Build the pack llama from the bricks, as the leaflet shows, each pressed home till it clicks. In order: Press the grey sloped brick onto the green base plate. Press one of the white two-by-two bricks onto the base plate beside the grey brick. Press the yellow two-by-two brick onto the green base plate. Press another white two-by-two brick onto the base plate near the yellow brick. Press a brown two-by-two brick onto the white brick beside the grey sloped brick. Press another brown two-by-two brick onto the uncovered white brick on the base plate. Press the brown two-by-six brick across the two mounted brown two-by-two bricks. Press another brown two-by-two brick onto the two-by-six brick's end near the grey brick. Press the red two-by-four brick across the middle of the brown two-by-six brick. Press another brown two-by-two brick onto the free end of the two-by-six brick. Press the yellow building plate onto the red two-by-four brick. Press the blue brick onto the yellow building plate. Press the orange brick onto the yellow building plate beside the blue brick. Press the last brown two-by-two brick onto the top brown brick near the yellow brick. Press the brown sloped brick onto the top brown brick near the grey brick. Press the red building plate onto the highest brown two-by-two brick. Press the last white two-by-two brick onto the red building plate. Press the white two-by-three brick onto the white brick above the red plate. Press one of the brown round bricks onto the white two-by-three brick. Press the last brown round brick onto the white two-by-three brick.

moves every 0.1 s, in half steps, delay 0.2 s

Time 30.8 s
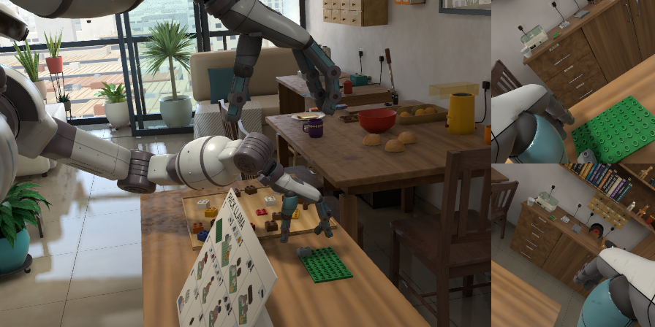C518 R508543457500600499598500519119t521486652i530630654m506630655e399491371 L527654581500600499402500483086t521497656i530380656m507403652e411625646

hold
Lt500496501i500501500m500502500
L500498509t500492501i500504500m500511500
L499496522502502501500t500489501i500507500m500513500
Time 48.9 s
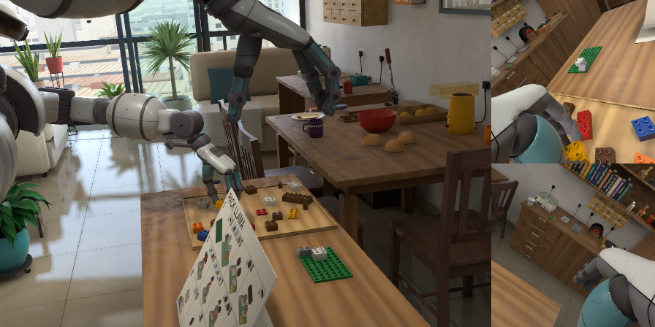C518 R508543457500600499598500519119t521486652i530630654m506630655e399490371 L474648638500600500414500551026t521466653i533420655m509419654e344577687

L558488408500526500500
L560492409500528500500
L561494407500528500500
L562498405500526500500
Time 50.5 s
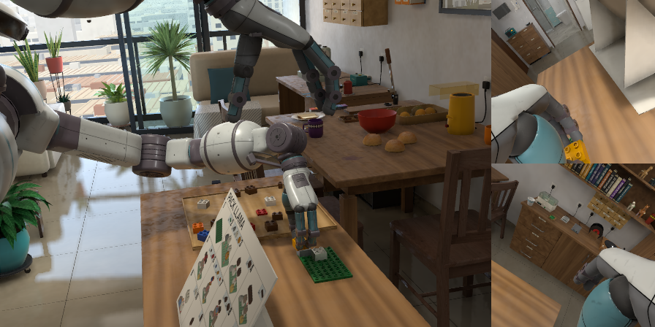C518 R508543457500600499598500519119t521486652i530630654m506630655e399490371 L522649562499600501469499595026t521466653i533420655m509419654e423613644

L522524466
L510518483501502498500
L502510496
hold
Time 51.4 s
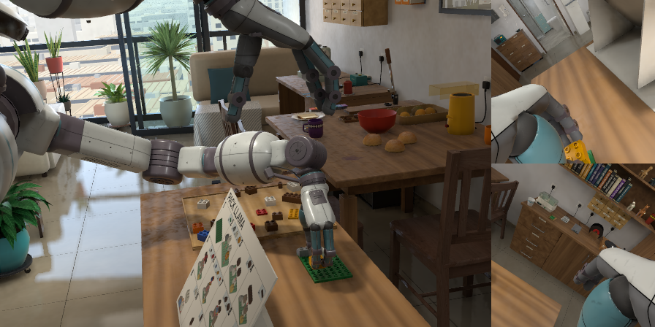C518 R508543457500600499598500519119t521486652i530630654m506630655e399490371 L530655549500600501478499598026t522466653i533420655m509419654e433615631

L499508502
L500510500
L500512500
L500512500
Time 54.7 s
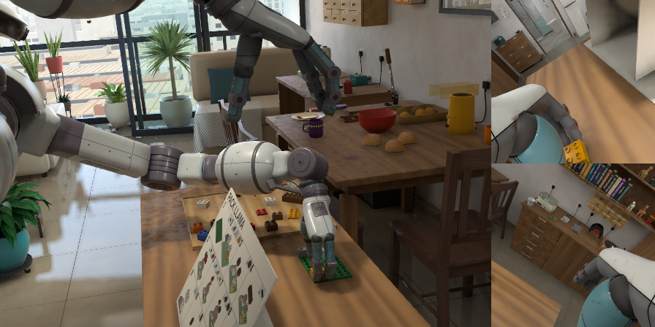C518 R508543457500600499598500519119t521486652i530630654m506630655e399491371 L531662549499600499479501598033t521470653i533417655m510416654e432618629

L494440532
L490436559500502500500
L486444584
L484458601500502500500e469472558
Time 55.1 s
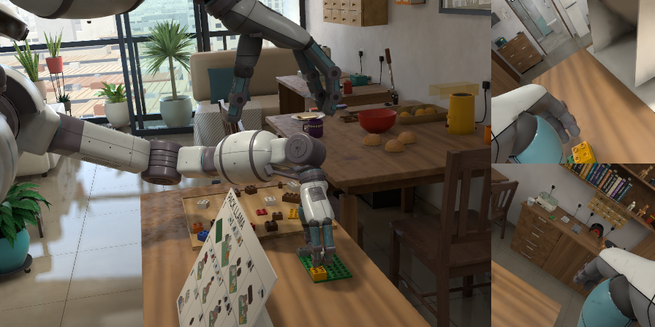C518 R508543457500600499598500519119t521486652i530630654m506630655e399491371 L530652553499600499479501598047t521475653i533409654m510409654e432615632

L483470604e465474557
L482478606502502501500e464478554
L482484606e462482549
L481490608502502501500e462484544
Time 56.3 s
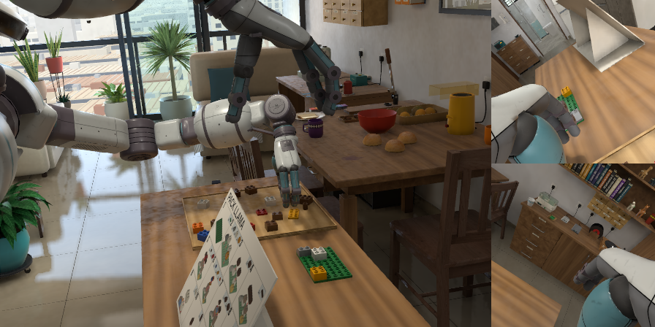C518 R508543457500600499598500519119t521486652i530630654m506630655e399490371 L518642620500600499483501599047t521476653i533409654m510409654e411604660

L481512608
L481514608501502498500
L482518606
L483524604502502501500
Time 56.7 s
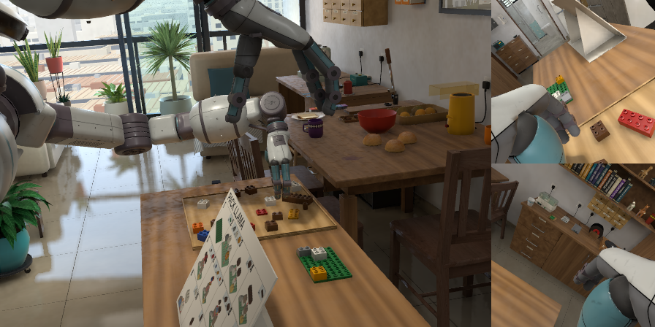C518 R508543457500600499598500519119t521486652i530630654m506630655e399491371 L514644642500600499484500599047t521476653i533409654m510409654e405600665

L484526601
L486530584e503488503
L489532566
L492528541
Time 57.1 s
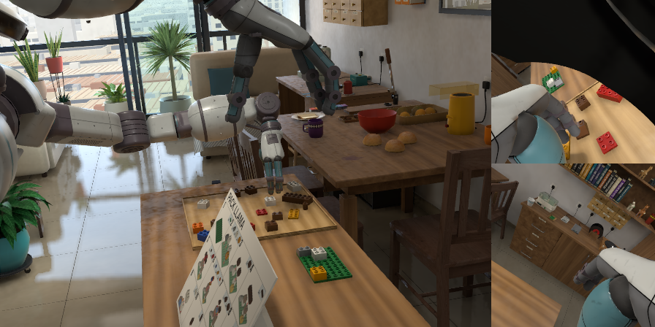C518 R508543457500600499598500519119t521486652i530630654m506630655e399491371 L510649664500600499485501599047t521476653i533409654m510409654e404599667

L497522521
L499512506
hold
hold
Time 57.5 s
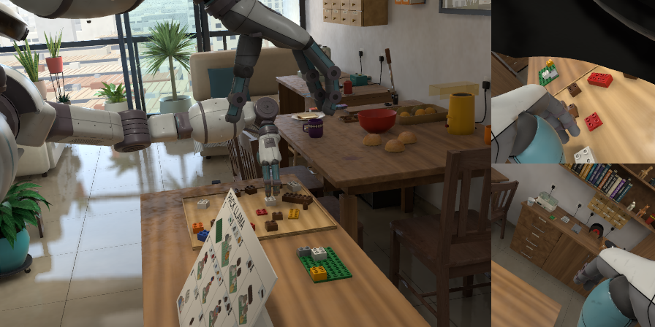C518 R508543457500600499598500519119t521486652i530630654m506630655e399491371 L509654671500600499485501599047t521476653i533409654m510409654e405598667

hold
L497508501
L497516501
L498528499
L499534497
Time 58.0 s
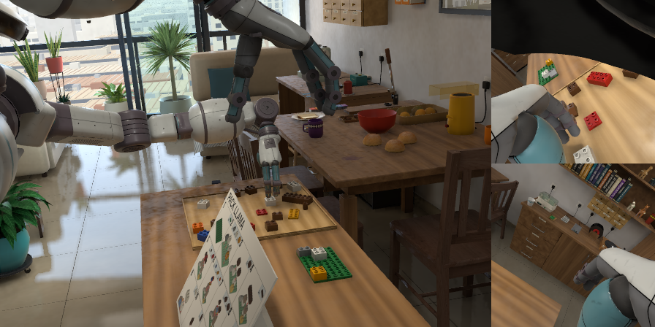C518 R508543457500600499598500519119t521486652i530630654m506630655e399490371 L509654671500600500485500599047t521476653i533409654m510409654e405598667

L498530499
L500518500
L500508500
hold
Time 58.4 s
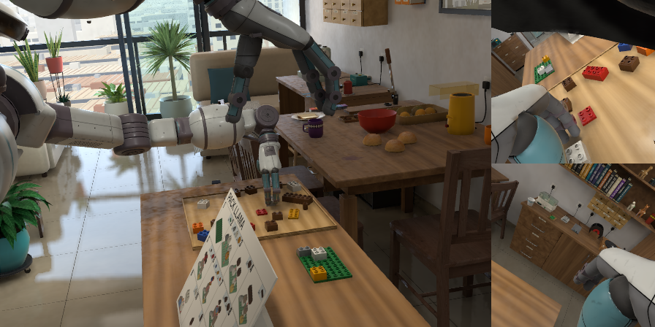C518 R508543457500600499598500519119t521486652i530630654m506630655e399491371 L508661671500600500485500599047t521476653i533409654m510409654e404601665

hold
hold
Lt500496500i500503500m500503500
L503498499t500494500i500504500m500505500
Li500504500
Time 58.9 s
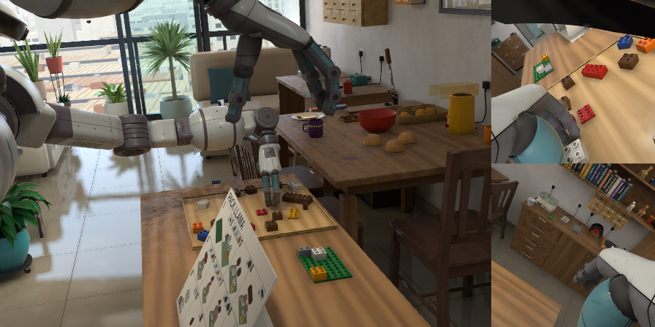C518 R508543457500600499598500519119t521486652i530630654m506630655e399490371 L508662671500600500485500599047t521476653i533409654m510409654e405601665

Lt500496500i500504500m500505500
Lt500496500i500504500m500505500
Lt500496500i500504500m500505500
Lt500496500i500504500m500505500
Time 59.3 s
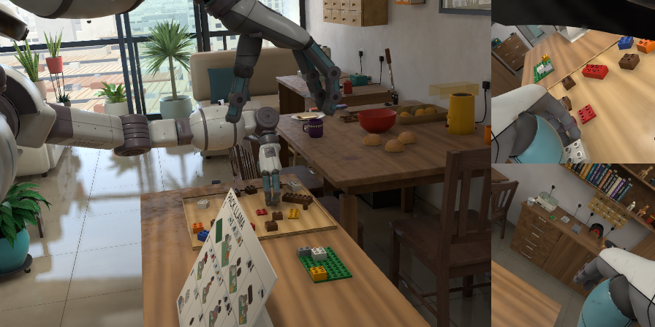C518 R508543457500600499598500519119t521486652i530630654m506630655e399490371 L509662671500600500485500599036t521470653i533413654m510414654e405601665

Lt500501500i500504500m499500500
Lt500500499i500499500m499501500
Lt501489497i500503499m499505498
Lt502478495i499507498m500510497
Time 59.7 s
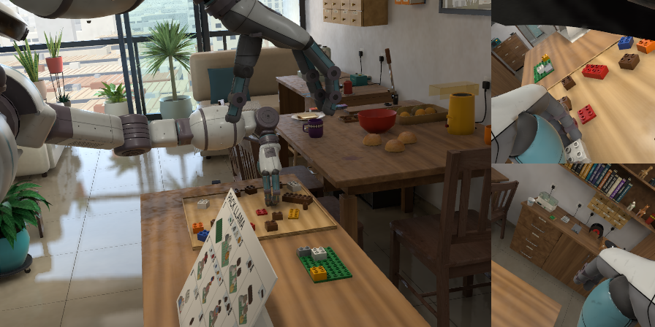C518 R508543457500600499598500519119t521486652i530630654m506630655e399490371 L509661671500600500485500599030t521468654i533418655m509418655e405601665

Lt502473492i499512497m500513495
L500498500i499513497
L500488500m499514494
L502476496500498500500i498513496
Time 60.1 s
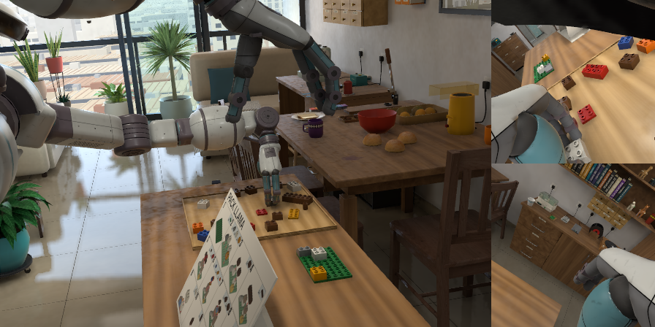C518 R508543457500600499598500519119t521486652i530630654m506630655e399490371 L509662671500600500485500599027t522465653i533418654m509419655e405601665

L506460478500488500500
L509450456500478500500
L517452431500472500500e463498518
L521462413500468500500e468502516
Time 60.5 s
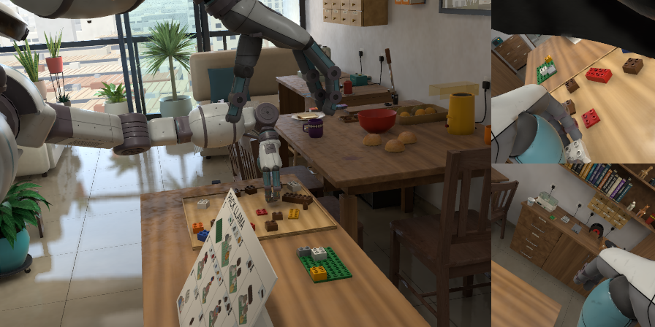C518 R508543457500600499598500519119t521486652i530630654m506630655e399491371 L509657669500600500482500598026t521465653i533419654m509419654e403600666

L522474409498464499500e473506512
L522482409498464499500
L522486413498464499500
L522490413498464499500
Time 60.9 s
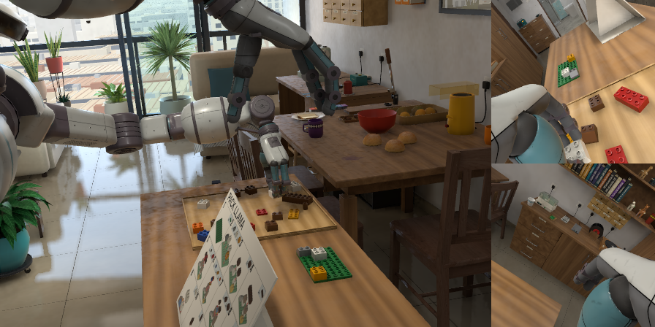C518 R508543457500600499598500519119t521486652i530630654m506630655e399491371 L513649656499600501464499593026t521465653i533419654m509419654e397601670

L522494415498464499500
L521494417499466497500
L522496420499466497500e499506497
L522498420499464497500
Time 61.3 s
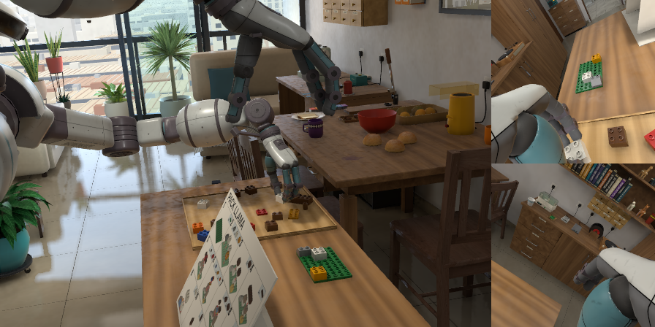C518 R508543457500600499598500519119t521486652i530630654m506630655e399490371 L517646637499600501441499581026t521465653i533419654m509419654e395603670

L520498419498464499500
L520500419498464499500
L520500419498464499500
L520502419501466498500
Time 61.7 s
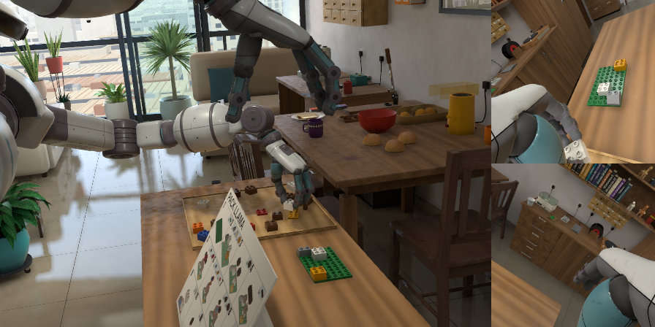C518 R508543457500600499598500519119t521486652i530630654m506630655e399490371 L522646618500600500420500560026t521465653i533419654m509419654e396605668

L521502417501466498500
L522504415501464498500
L522506415500464500500
L522508413500464500500e549526452
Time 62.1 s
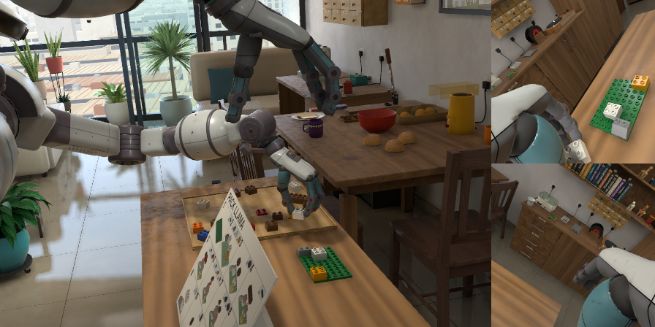C518 R508543457500600499598500519119t521486652i530630654m506630655e399490371 L526646604500600500409500541026t521465653i533419654m509419654e402609663

L523510412501466498500
L523512407501466498500
L524516405500466500500
L524520405502466501500
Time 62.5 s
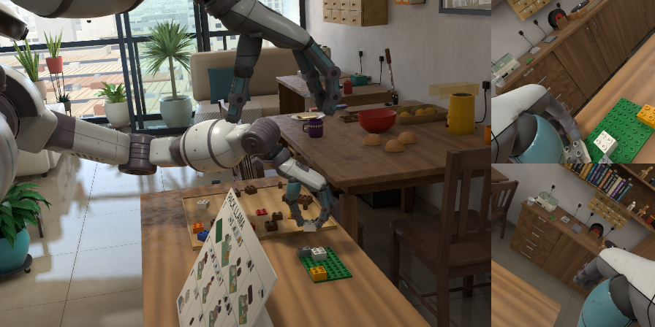C518 R508543457500600499598500519119t521486652i530630654m506630655e399490371 L531647584501600500401501513026t521465653i533419654m509419654e412615652

L521526417502472501500
L517526435503480499500e536518442
L510524460e520510467
L505520480
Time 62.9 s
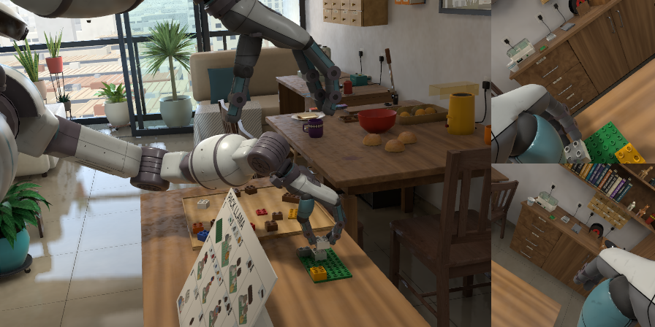C518 R508543457500600499598500519119t521486652i530630654m506630655e399490371 L536651564501600500401501490026t521465653i533419654m509419654e424622636

L501512494500500500500
hold
L500500500
hold
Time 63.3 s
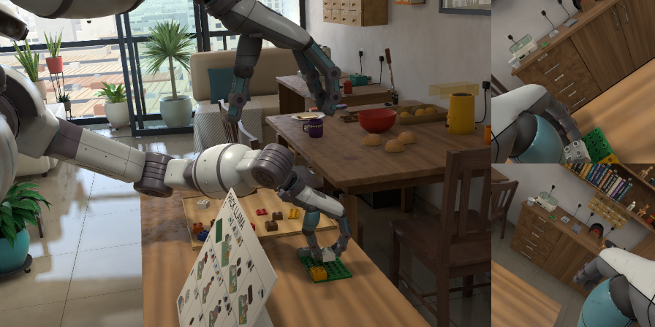C518 R508543457500600499598500519119t521486652i530630654m506630655e399490371 L538655559501600501401501486026t521465653i533419654m509419654e426624631

hold
hold
L499502502
L497506501
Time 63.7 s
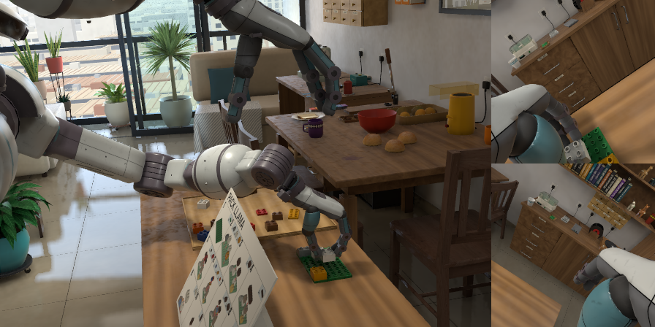C518 R508543457500600499598500519119t521486652i530630654m506630655e399490371 L538655559501600501401501486026t521465653i533419654m509419654e426624631

L497508501501500498500
L500510500
L500512500
L500512500
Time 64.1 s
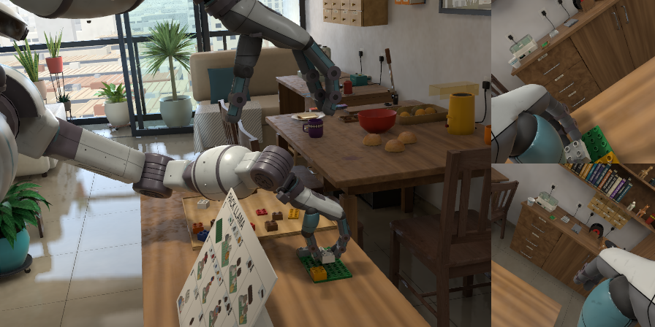C518 R508543457500600499598500519119t521486652i530630654m506630655e399490371 L537656559502600501401502486026t521465653i533419654m509419654e426624631

L500512500
L500512500
L498514499
L497512497
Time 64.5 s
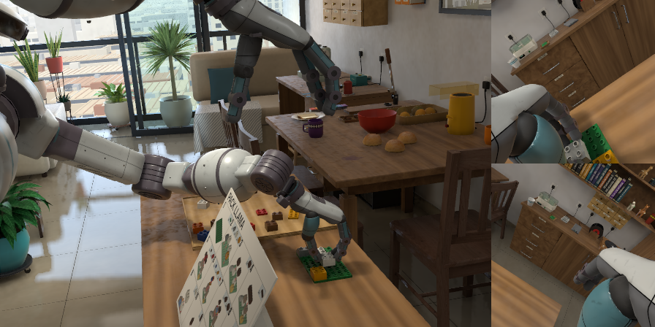C518 R508543457500600499598500519119t521486652i530630654m506630655e399490371 L538659559502600501401502486026t521465653i533419654m509419654e425625631

L497510497
L500510500
L501510503
L500512500t504475492m499513495
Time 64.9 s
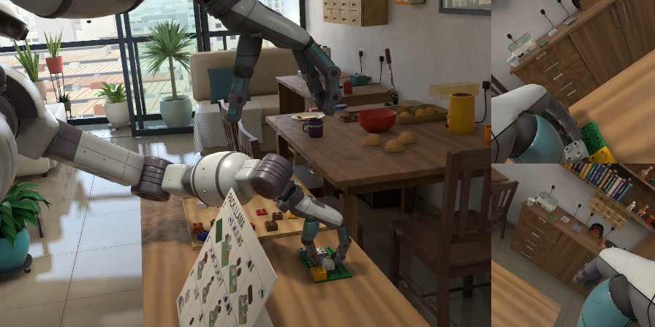C518 R508543457500600499598500519119t521486652i530630654m506630655e399490371 L537661559502600501401502486026t521465653i533419654m509419654e424626631

L500516500
L498520499
L497522501
L497522501
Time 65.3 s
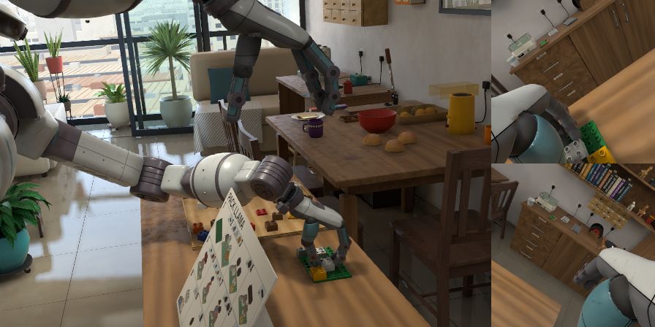C518 R507543457500600499598500519119t521486652i530630654m506630655e399490371 L537662559502600501401502486026t521465653i533419654m509419654e424627630

L497526501
L497526501499500502500t503474492i499512497
L502502501
hold
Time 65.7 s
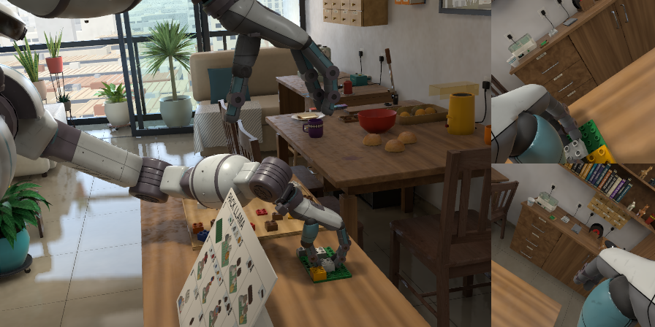C518 R507543457500600499598500519119t521486652i530630654m506630655e399490371 L537663559503600501401503486026t521465652i533419654m509419654e424627630

L503504499
hold
hold
hold
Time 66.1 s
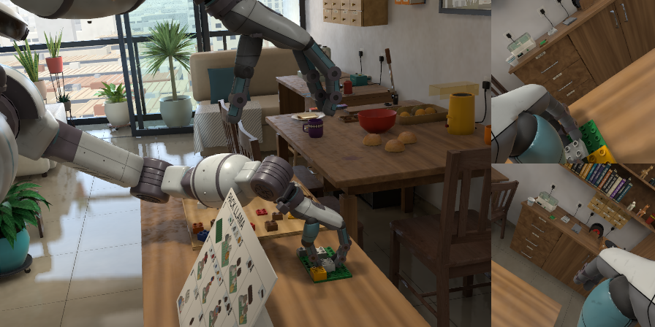C518 R508543457500600499598500519119t521486652i530630654m506630655e399491371 L537662559502600500401502486026t521465653i534419654m509419654e424627630

R502502501 Lt501484496i499507498m500508497
L498502499t500497500i500501500m500501500
Lt500501500i500499500m500499500
hold
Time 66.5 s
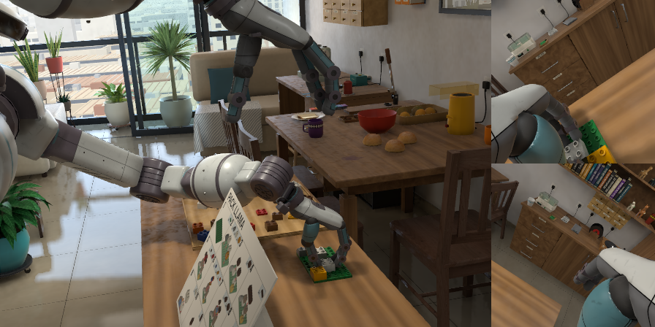C518 R508543457500600499598500519119t521486652i530630654m506630655e399490371 L537662559502600500401502486027t521465653i534418654m509419654e424627630

L500502500i500499500m500499500
L500498500t500501500i500499500
L500488500t500504500i500496500m500496500
L502476501499500502500t500507500i500494500m500493500
L502470501t500505500m500495500
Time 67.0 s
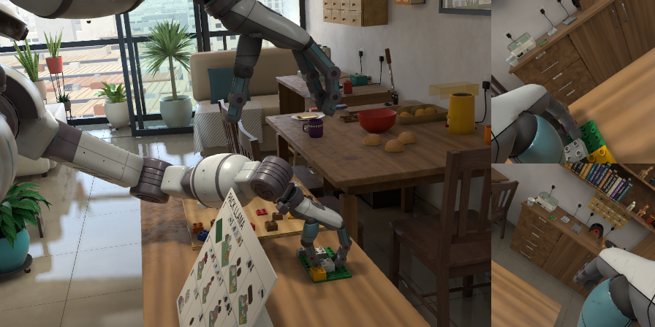C518 R508543457500600499598500519119t521486652i530630654m506630655e399490371 L537662559502600500401502486031t521467653i534416654m509417654e424627630

L500474500500500504500i500498500
L500486500
hold
L500500500
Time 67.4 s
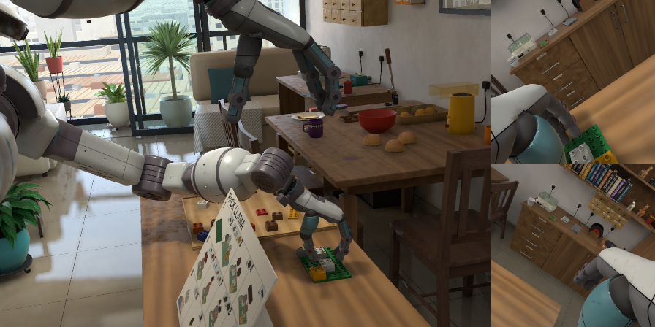C518 R508543457500600499598500519119t521486652i530630654m506630655e399490371 L537657559500600500401500486042t521473653i534411654m509411654e425625630

hold
Le502492505
Le508474517
L500500500e515452529
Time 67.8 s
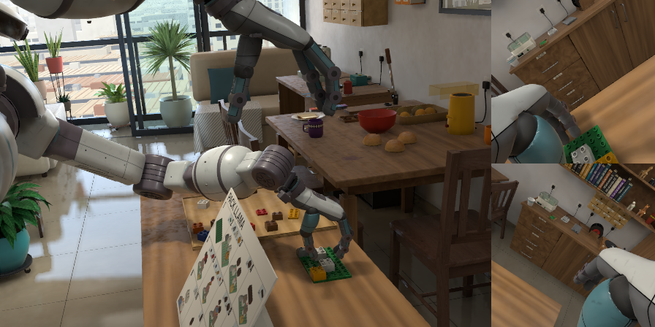C518 R508543457500600499598500519119t521486652i530630654m506630655e399490371 L537656559500600500401500486042t521473653i534411654m509411654e426625630

Le517440534
L501500498e518438533
Le518436528
Le517436525
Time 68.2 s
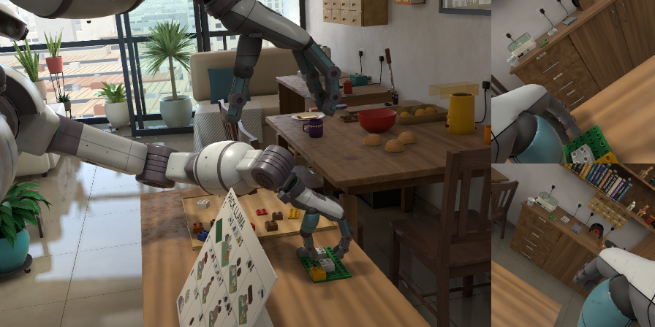C518 R508543457500600499598500519119t521486652i530630654m506630655e399490371 L537656559500600501401500486042t521473653i534411654m509411654e429617635

Le518434524
Le517436521
L498500499e517436516
Le518434513
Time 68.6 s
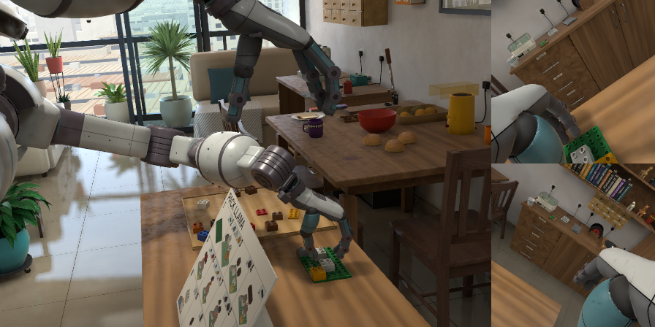C518 R508543457500600499598500519119t521486652i530630654m506630655e399490371 L537656559500600501401500486042t521473653i534411654m509411654e433603640

L500500500e517434510
Le517434506
Le516436503
L500500500
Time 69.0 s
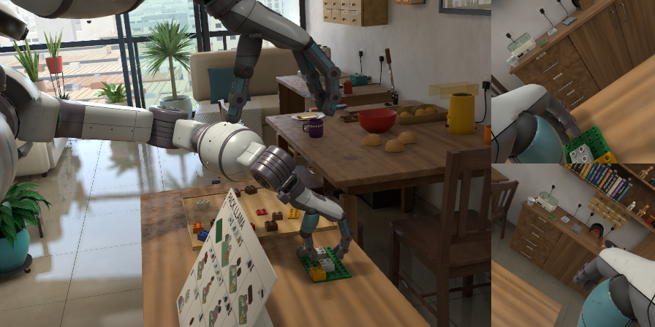C518 R508543457500600499598500519119t521486652i530630654m506630655e399490371 L537656558500600500401500486042t521473653i534411654m509411654e436590643

hold
hold
hold
hold
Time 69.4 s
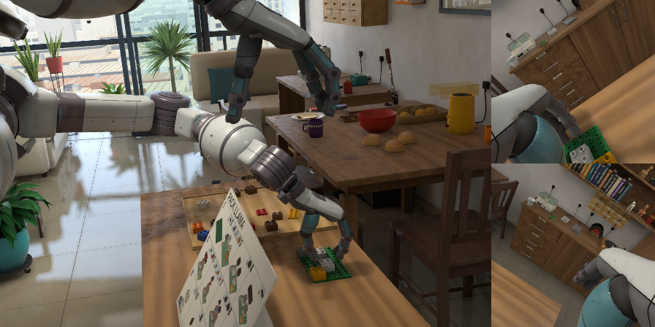C518 R508544457500600499598500519119t521486652i530630654m506630655e399490371 L537657559500600500401500486042t521473653i534411654m509411654e438582643

L498490504e499488506
L495480511i500501500
L485470533
L473468554500498500500
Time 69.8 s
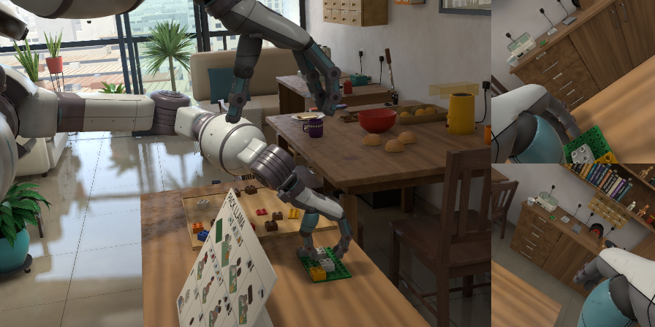C518 R508544457500600499598500519119t521486652i530630654m506630655e399490371 L537655559500600500401500486042t521473653i534411654m509411654e438581644

L464472578e447478562
L456480590499498502500e436478567
L456486596499498502500t500499500e429482568
L456492596500496500500e426486565
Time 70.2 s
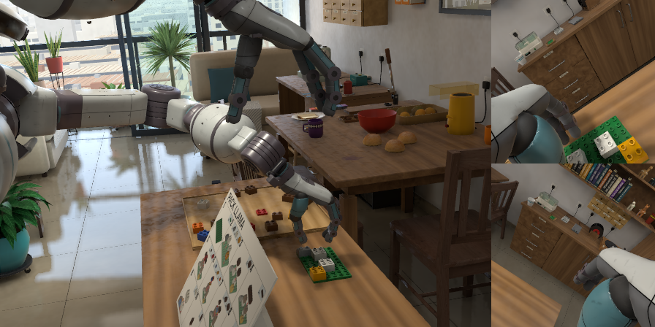C518 R508543457500600499598500519119t521486652i530630654m506630655e399491371 L532650569500600500401500485042t521473653i534412654m509411654e432577652

L454498595e423488561
L456498596499496502500e421488556
L456502596e418490553
L454506595e418490548
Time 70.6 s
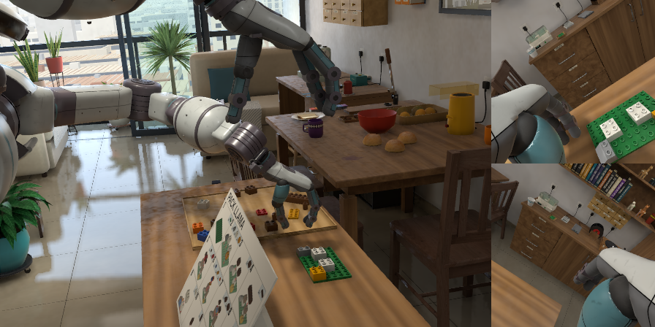C518 R508543457500600499598500519119t521486652i530630654m506630655e399491371 L521648591500600500402501482041t521472653i534412654m509411654e416574666

L455512594500498500500e421490543
L459512589500496500500e426492536
L463518575e436496528
L472518560
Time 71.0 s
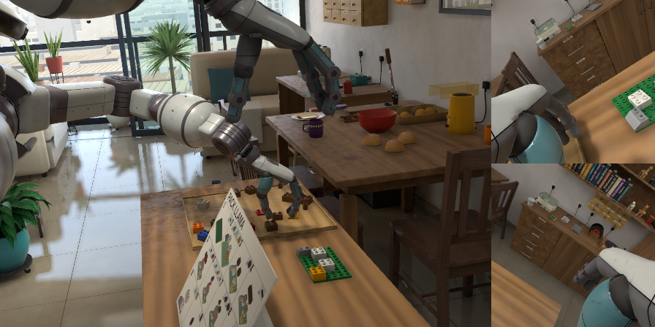C518 R508543457500600499598500519119t521486652i530630654m506630655e399490371 L512649611500600500402500481041t521472653i534412654m509411654e399572676

L482518538
L491516520
L498510508
hold
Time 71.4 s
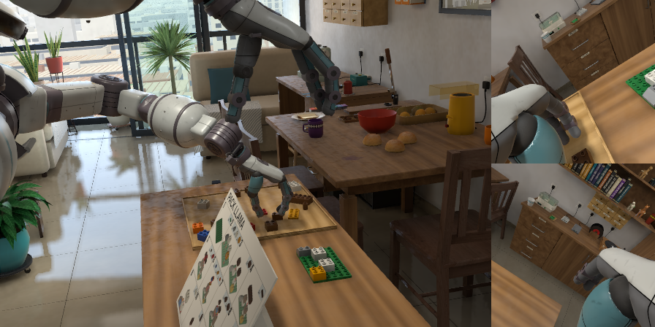C518 R508543457500600499598500519119t521486652i530630654m506630655e399490371 L506653622500600499402500480041t521472653i534412654m509411654e388572681

hold
hold
L500508500
L500520500
L502534501
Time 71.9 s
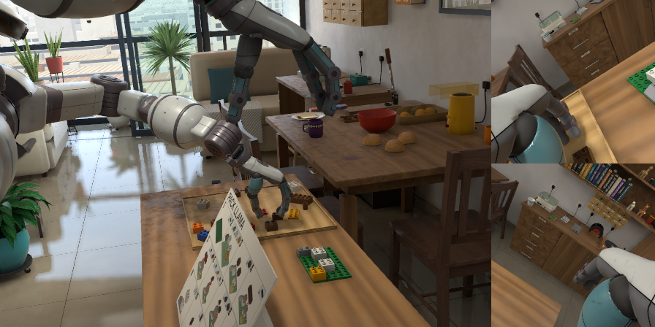C518 R508543457500600499598500519119t521486652i530630654m506630655e399490371 L506654623500600500402500480041t521472653i534412654m509411654e387572681

L502542501
L501536503
L499524502
L500510500
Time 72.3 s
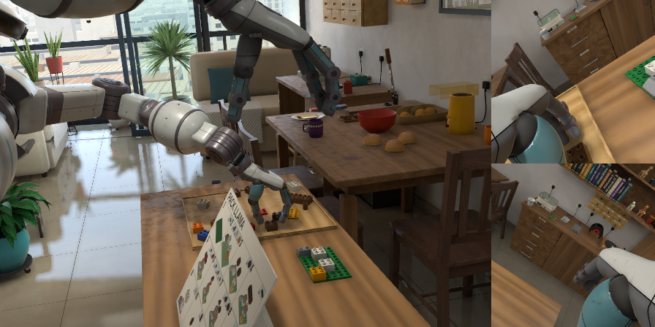C518 R508543457500600499598500519119t521486652i530630654m506630655e399490371 L507660623500600500402499480041t521472653i534412654m509411654e388575680

hold
hold
hold
Lt500498500i500503500m500503500
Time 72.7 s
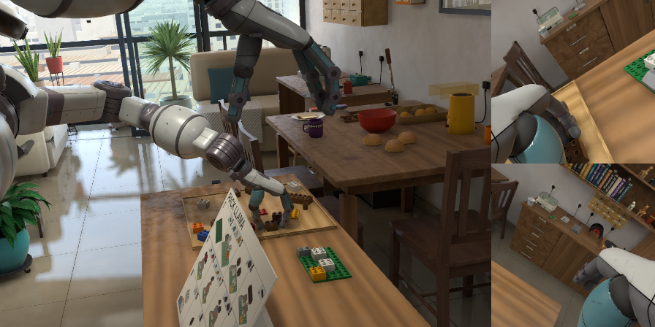C518 R508543457500600499598500519119t521486652i530630654m506630655e399490371 L507663623500600500402500480041t521472653i534412654m509411654e389576680

Lt500496500i500504500m500505500
L500498500i500504500m500505500
Lt500497500i500504500m500505500
Lt500497500i500504500m500505500
Lt500497500i500504500m500505500
